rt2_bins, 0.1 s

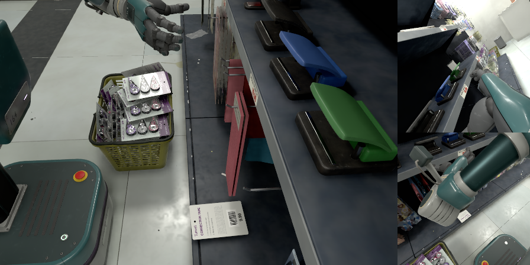R 503 57 699, 98 -12 -16, -11 -99 10, 96, tips 15 -36 107, 21 129 108, 4 130 109, -13 129 106, -30 123 86. Camera 481 -536 963, 6 71 -70, 100 -7 1

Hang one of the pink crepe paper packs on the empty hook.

0 129 128 126 134 130 128 0 128 128 128 128 128 128 128 128 128 128 128 128 128 128 128
